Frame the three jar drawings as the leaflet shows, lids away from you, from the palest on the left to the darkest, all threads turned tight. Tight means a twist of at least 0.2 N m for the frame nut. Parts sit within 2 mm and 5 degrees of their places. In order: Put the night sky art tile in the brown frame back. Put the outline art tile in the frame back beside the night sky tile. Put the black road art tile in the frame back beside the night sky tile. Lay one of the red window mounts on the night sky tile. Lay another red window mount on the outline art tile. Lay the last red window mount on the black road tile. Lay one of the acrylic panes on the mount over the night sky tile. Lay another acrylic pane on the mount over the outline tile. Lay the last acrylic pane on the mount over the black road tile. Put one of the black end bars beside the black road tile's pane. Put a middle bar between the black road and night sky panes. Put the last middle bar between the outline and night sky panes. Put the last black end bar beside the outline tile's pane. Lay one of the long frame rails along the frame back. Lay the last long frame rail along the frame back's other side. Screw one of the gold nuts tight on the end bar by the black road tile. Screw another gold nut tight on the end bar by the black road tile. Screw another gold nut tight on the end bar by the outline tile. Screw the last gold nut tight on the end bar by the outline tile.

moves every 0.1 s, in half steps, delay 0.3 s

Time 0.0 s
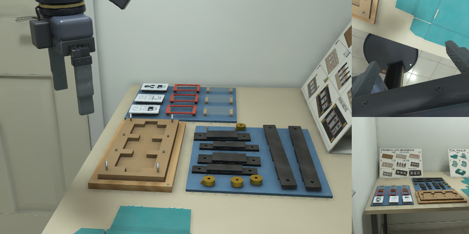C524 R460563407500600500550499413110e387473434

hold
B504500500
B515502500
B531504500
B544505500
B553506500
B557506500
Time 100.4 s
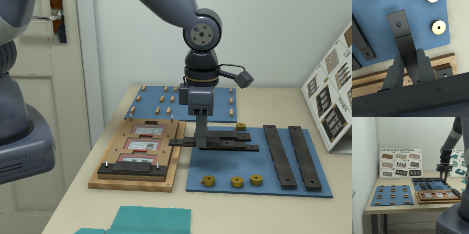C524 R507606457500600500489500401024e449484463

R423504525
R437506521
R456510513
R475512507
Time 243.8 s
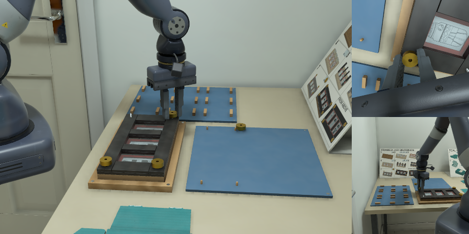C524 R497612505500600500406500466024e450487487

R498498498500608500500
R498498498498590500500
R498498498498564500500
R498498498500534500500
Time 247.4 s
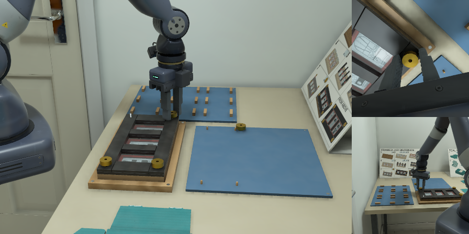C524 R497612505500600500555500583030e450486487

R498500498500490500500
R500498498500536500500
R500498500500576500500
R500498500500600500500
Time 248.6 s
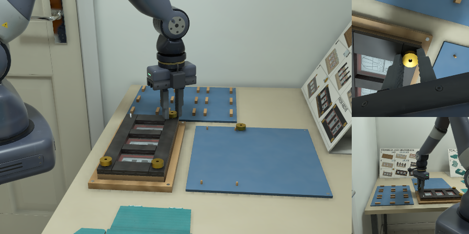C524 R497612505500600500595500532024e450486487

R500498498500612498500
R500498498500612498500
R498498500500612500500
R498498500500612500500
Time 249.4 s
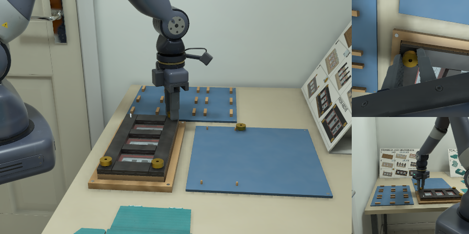C524 R497612505500600500512500401024e450486487

R500498500500610500500
R500498500498610500500
R500498500498612500500
R500498500500610500500
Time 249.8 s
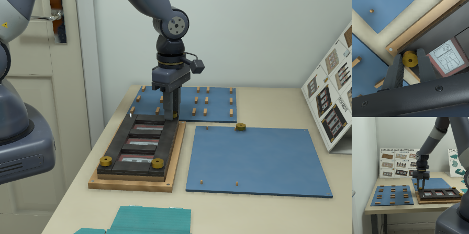C524 R497612505500600500435500424024e450486487

R500498500500612498500
R500498500500612498500
R500498500500610500500
R500498500500610500500
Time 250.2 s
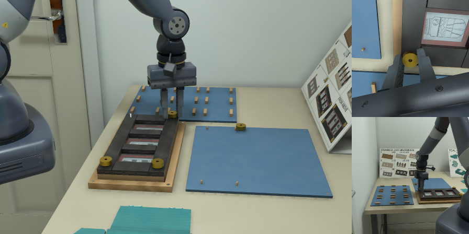C524 R497612505500600500401500485024e450487487

R500498500500588500500
R500498500500564500500
R500498500500534500500
R500498498500512498500
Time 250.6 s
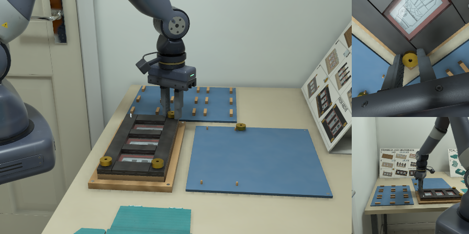C524 R497612505500600500422500563024e450487487

hold
hold
R498498500500476500505
R498498500500450500500
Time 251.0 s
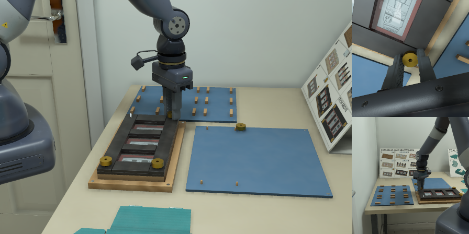C524 R497612505500600500444500583024e450486487

R498498498500422500500
R500498498500400502500
R500500498500390502500
R500500498502390500500
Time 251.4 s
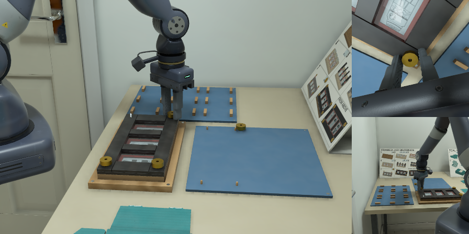C524 R497612505500600500426500567029e450486487

R498500498502390500500
R498498500500390500500
R500498500500390500500
R500498500502388500500
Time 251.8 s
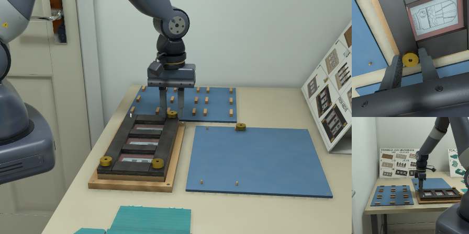C524 R497612505500600500400500502029e450486487

R500500498502390502500
R498500498500390500500
R500500498500390500500
R500498500500390500500
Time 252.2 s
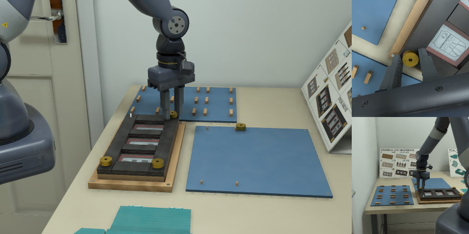C524 R497612505500600500431500428029e450486487

R500498500500386500500
R498498498500388500500
R498500498500390500500
R500500498502388500500
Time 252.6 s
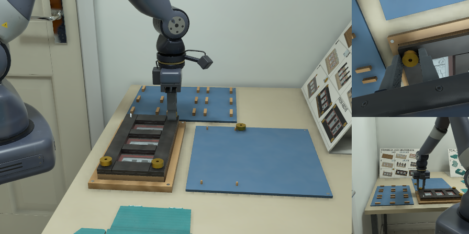C524 R497612505500600500517500401029e450486487

R500500500502390502500
R500498498500390500500
R500498498500388500500
R498498500500388500500
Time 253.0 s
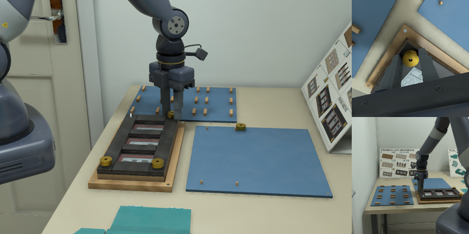C524 R497612505500600500584500446029e450486486

R498500500500388500500
R500500498500388500500
R500500498502388500500
R500498498502390500500
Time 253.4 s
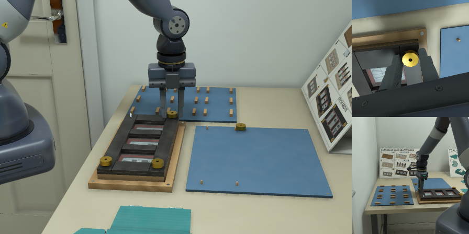C524 R497612505500600500599500515029e450486487

R498498500500388500500
R500498500500392500500
R500500500500412500500
R500500498500440500492
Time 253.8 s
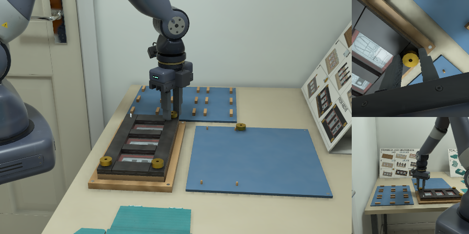C524 R497612505500600500556500583029e450486487

R498500498500490500500
R498498498500536500500
R498498498500574500500
R498498498500600500500
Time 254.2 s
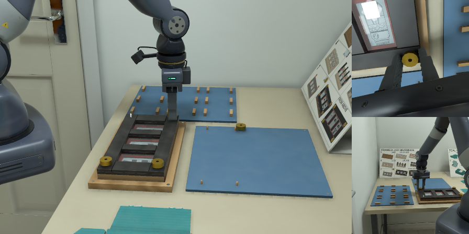C524 R497612505500600499493501600025e450486487

R498498498500610500500
R500498498500610500500
R500498498500612500500
R500498498500612500500
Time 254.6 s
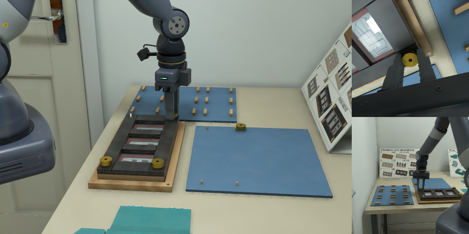C524 R497612505500600500550500587024e450486487

R500498498498610500500
R500498498498610500500
R498498500500614500500
R498498500500612500500
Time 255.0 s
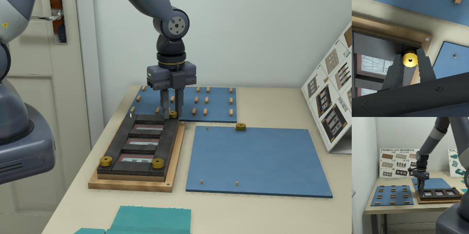C524 R497612505500600500595500531024e450486486

R500498498498612500500
R500498498498612500500
R500498498500610498500
R500498498500610498500
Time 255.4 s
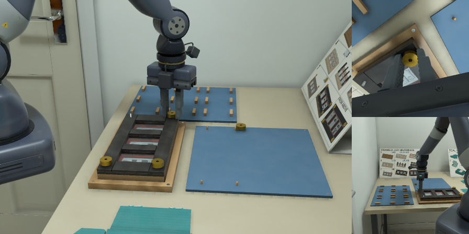C524 R497612505500600500587500452024e450486487

R498498498500612500500
R498498500500610500500
R498498498500610500500
R498498498500612500500
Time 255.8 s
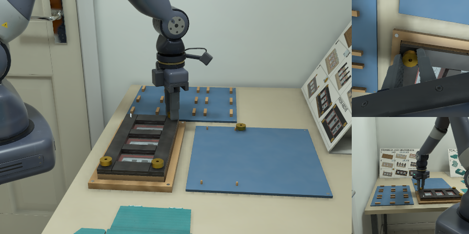C524 R497612505500600500513500401024e450486487

R500498498498612500500
R500498498498612500500
R500498500500610500500
R500498500500610500500
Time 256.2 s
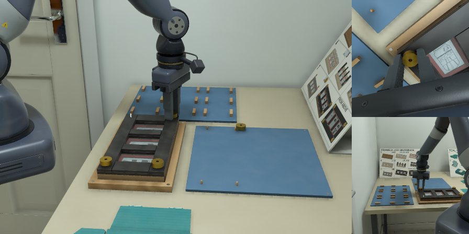C524 R497612505500600500435500424024e450486487

R500498500500612500500
R500498500500610498500
R500498498500612498500
R500498498500606500500
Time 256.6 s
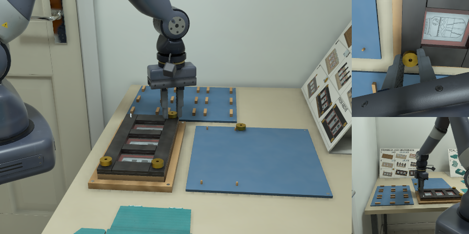C524 R497612505500600500401500486024e450487487

R498498498500588500500
R498498500500562500500
R498498500500534500500
hold
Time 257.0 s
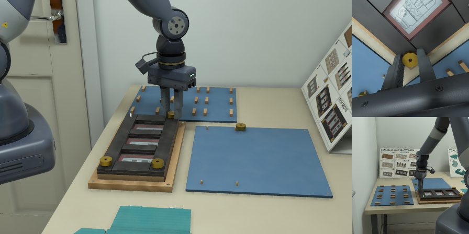C524 R497612505500600500427500569024e450486487

hold
R500498498500478500506
R500498498500450500500
R500498498500422500500
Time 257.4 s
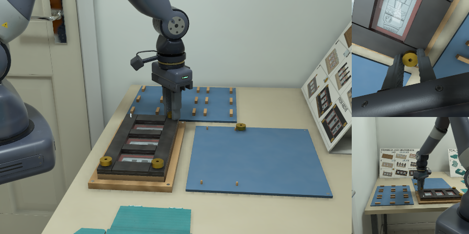C524 R497612505500600500444500583024e450486487

R498498500500402500500
R498500500500392500500
R500500498500388500500
R500500498500390500500
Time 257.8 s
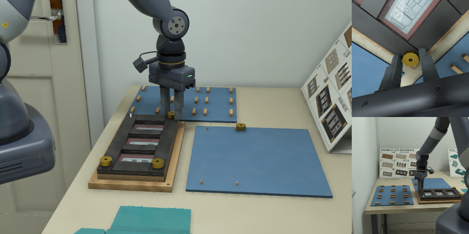C524 R497612505500600500420500560030e450486487

R500498498502390502500
R498498500502390502500
R500498500500388500500
R500500498500390500500
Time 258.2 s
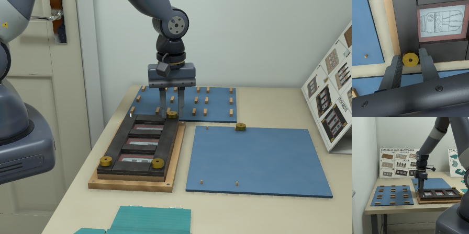C524 R497612505500600500402500482030e450486487

R500500498500390500500
R498500498502392500500
R498498500502390500500
R500498500500388500500
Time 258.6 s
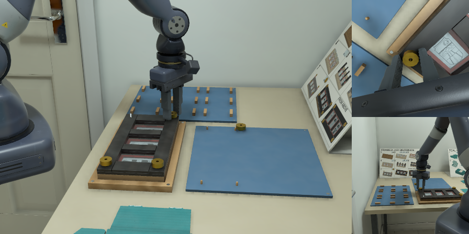C524 R497612505500600500456500410030e450486487

R500498500500390500500
R500500498500392500500
R500500498500392500500
R498500498500412500500
